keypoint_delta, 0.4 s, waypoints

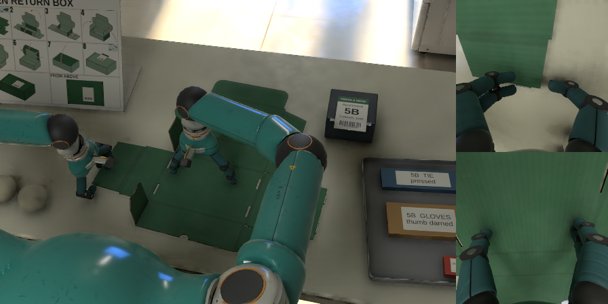R -123 1046 862, -1 100 1, -95 -1 32, 126, tips 0 -76 145, 12 74 146, -12 74 146. L -379 1048 857, 8 97 23, -32 25 -91, 46, tips 0 33 130, 12 -31 131, -12 -31 131. Base. Camera 1061, -4 75 66, 100 6 0

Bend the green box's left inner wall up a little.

R499518500503498498503502498t500502501i500500500m500499500 L500510501499501497502499505t500500500i500499500m500499500 B500500500
